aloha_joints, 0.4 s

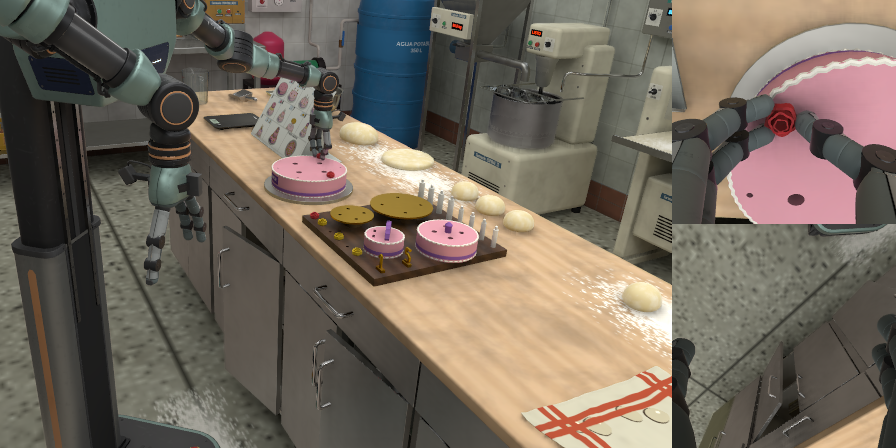R joints -28 119 130 -88 51 137, 359 -359 267, 0 0 -100, 0 100 0, 126, tips 0 -75 146, 12 74 147, -12 74 147. L joints 10 59 41 61 -74 89, 331 737 84, -1 1 -100, 66 -75 -2, 14, tips 0 16 145, 12 -15 147, -12 -14 146. Torso joints 928. Base. Camera 766 -1165 727, -17 89 -41, 97 22 6
[0.166, 1.030, 0.717, 1.057, -1.289, 1.553, 0.11, 0.000, 0.016, 0.145, 0.012, -0.015, 0.147, -0.012, -0.014, 0.146, -0.484, 2.074, 2.276, -1.541, 0.887, 2.392, 1.00, 0.000, -0.075, 0.146, 0.012, 0.074, 0.147, -0.012, 0.074, 0.147, 0.928, 0.000, 0.000, 0.000]

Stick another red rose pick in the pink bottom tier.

[0.199, 1.013, 0.677, 1.031, -1.283, 1.530, 0.00, 0.000, -0.003, 0.136, 0.012, 0.002, 0.140, -0.012, 0.001, 0.140, -0.489, 2.090, 2.276, -1.533, 0.875, 2.395, 1.00, 0.000, -0.075, 0.146, 0.012, 0.074, 0.147, -0.012, 0.074, 0.147, 0.928, 0.000, 0.000, 0.000]
